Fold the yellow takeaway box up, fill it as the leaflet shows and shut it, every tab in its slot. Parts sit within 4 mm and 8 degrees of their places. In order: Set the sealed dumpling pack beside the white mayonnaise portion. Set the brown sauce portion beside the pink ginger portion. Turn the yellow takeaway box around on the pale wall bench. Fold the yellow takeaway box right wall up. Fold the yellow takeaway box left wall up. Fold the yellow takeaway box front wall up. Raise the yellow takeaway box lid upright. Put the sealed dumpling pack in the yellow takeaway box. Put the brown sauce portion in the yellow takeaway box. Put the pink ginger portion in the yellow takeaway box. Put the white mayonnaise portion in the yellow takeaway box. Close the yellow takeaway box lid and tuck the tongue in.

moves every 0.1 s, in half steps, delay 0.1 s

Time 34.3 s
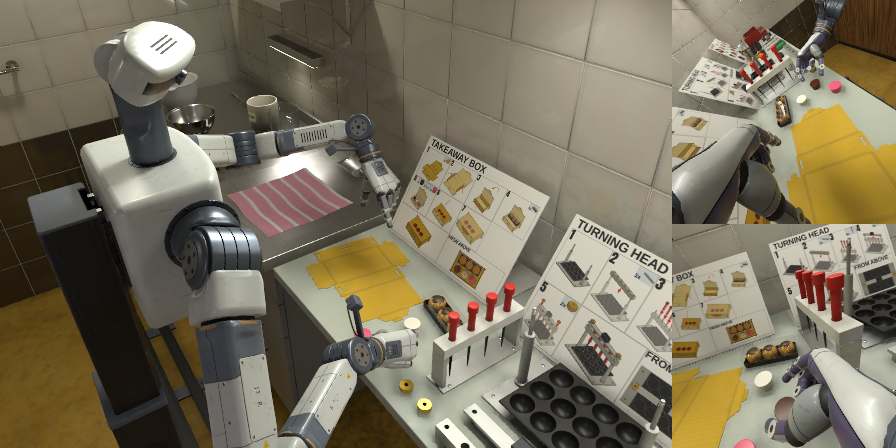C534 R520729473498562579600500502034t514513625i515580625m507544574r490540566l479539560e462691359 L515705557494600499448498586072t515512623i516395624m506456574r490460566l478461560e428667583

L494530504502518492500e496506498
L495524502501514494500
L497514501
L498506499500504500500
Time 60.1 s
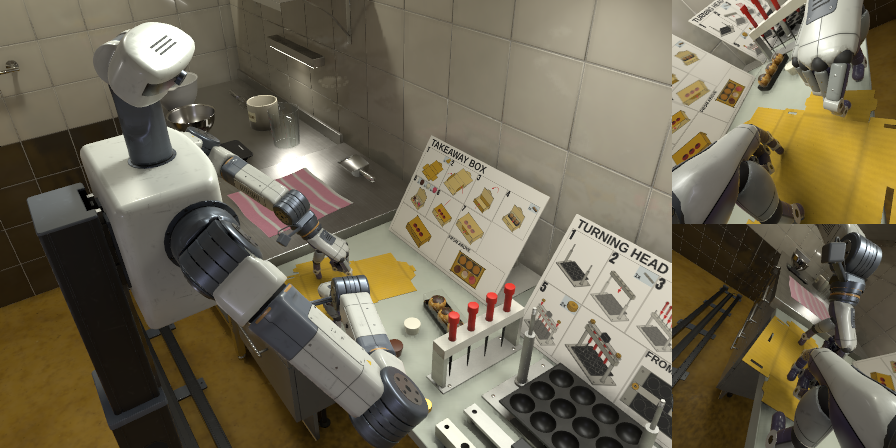C534 R483740500496599514470486594028t516517606i516577608m506544575r490540566l478539559e510687392 L486739537501600500406501533048t512496624i514411626m506456573r490459564l479460558e399667592

R499524506
R499516506
R498508508
R496506512
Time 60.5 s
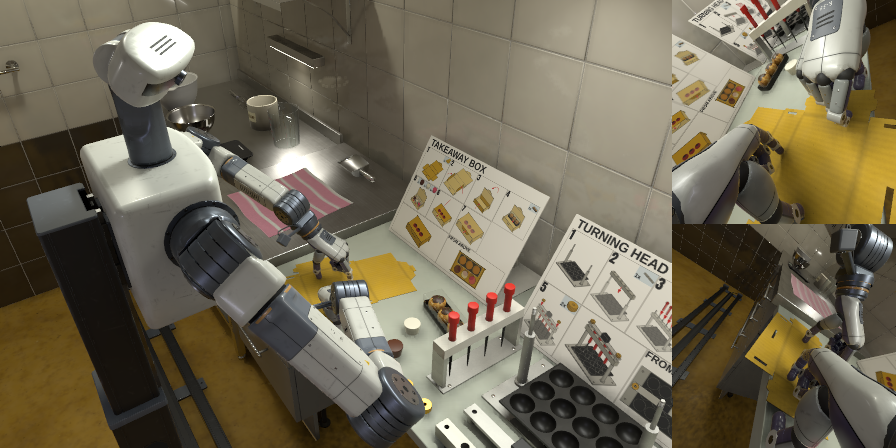C534 R483743502496599514470486594028t516517606i516577608m506544575r490540566l478539559e510688393 L486739537501600500406501533048t512496624i514411626m506456573r490459564l479460558e399667592

R497506514
R498506513
hold
R498504508
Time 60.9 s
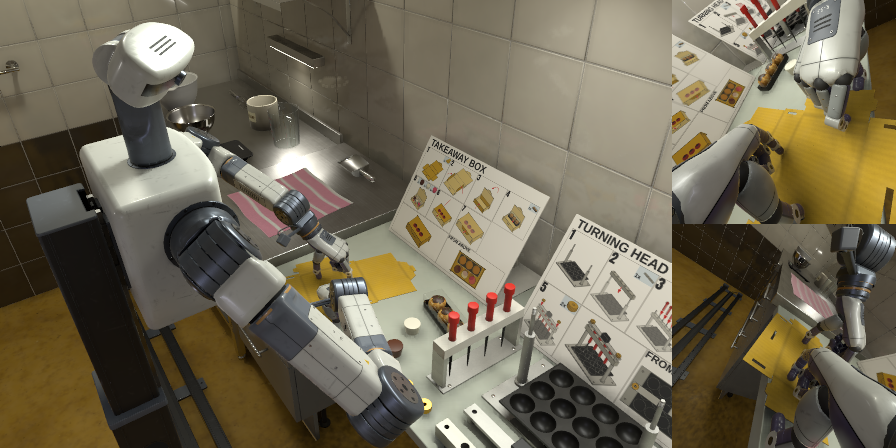C534 R483743503496599513470486594029t517516607i516577608m506544575r490540566l478539559e510689395 L486739537501600500406501533048t512497624i514411626m506456573r490459564l479460558e399667592

R498502508
R498498508t499502500
R500494504
R501492503t499501500
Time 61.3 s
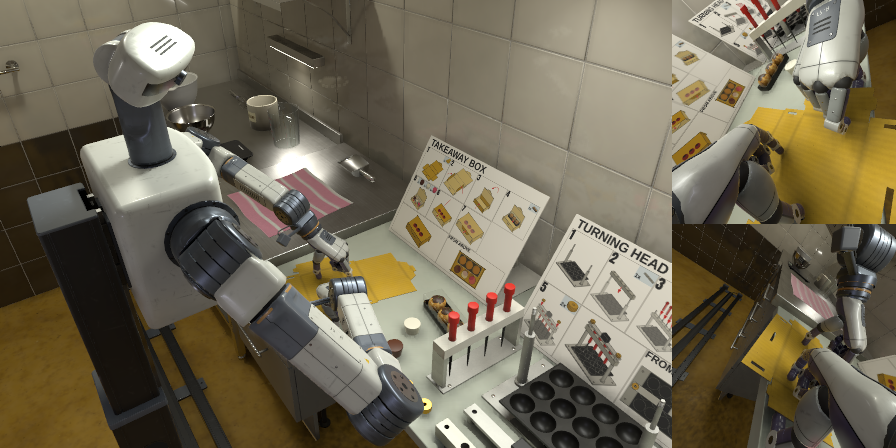C534 R482743504496599513470486594028t516517607i516577608m506544575r490540566l478539559e509689396 L486739537501600500406501533048t512496624i514411626m506456573r490459564l479460558e399667592

R501490503504500502500
R501490503509500505500t500501499
R501488503515500505500
R502488501520500505500
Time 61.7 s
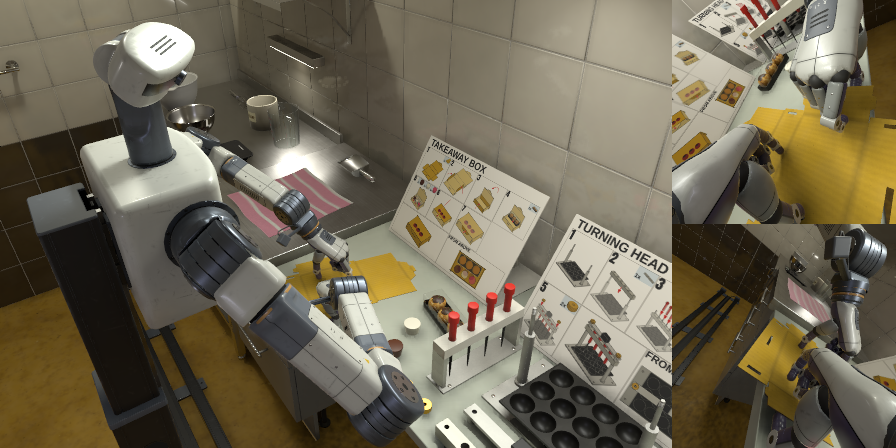C534 R482741505494598517470482594027t516518606i516577608m506544575r490540566l478539559e510689395 L486739537501600500406501533048t512496624i514411626m506456573r490459564l479460558e399667592

R501488503521500506500
R501488503521500506500t500499500
R499490502521500508500
R499490502522500509500
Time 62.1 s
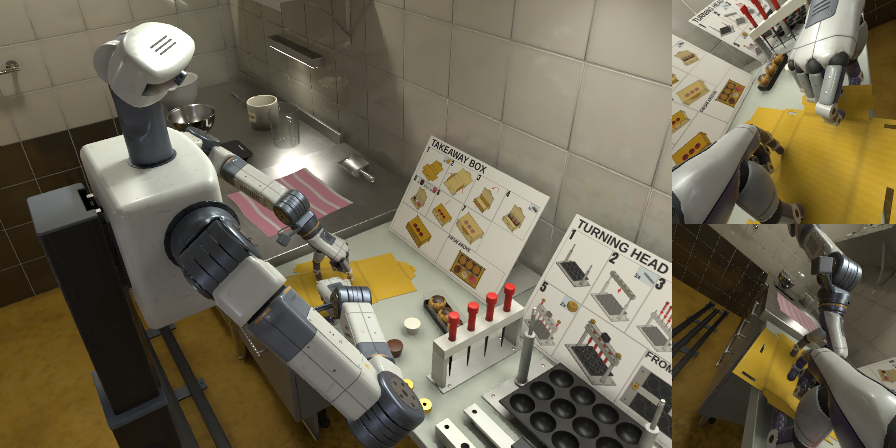C534 R482738505490595531471468590027t516518606i516577608m506544575r490540566l478539559e509687390 L486739537501600500406501533048t512497624i514411626m506456573r490459564l479460558e399667592

R499488502525498508500
R499488502525498508500t501500500
R503490504521500506500e538456508
R504492504517502506500e558434532
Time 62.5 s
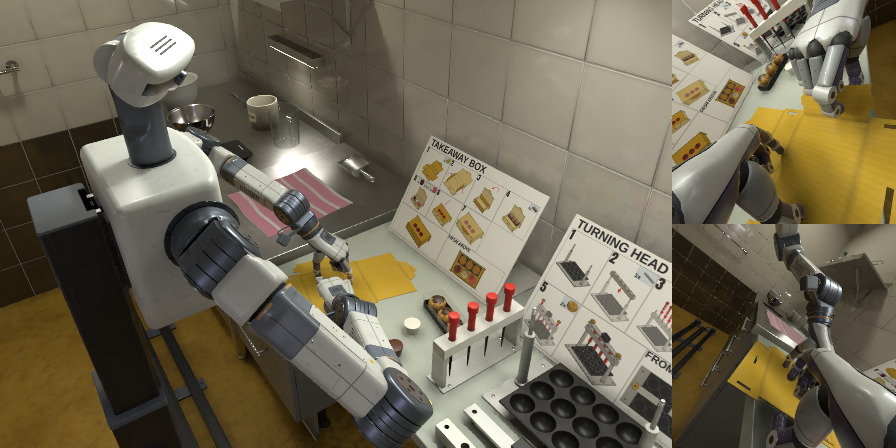C534 R481735506484587547473451583028t516517606i516577608m506544575r490540566l478539559e514681389 L486739537501600500406501533048t512497624i514411626m506456573r490459564l479460558e399667592

R504494502513502505500e558436536
hold
hold
R498500499t499500500
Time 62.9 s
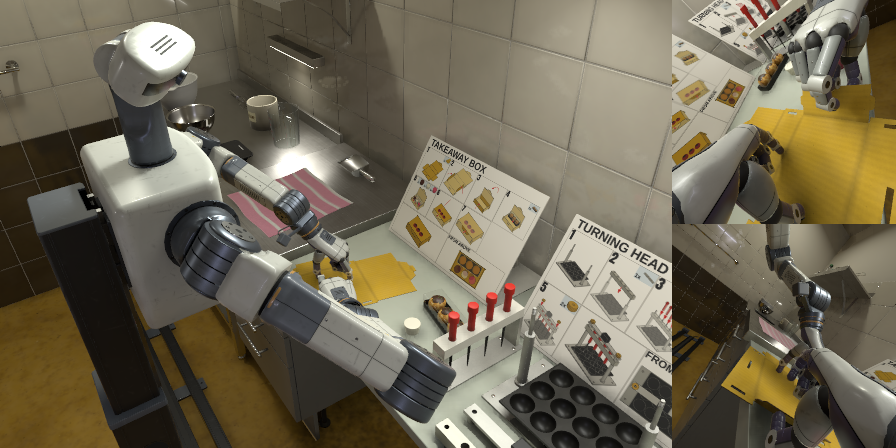C534 R482735507483584552475445580028t517517606i516577608m506544575r490540566l478539559e521672393 L486739537501600500406501533048t512497624i514411626m506456573r490459564l479460558e399667592

hold
R500498500
R503492495
R503486495
R499480506
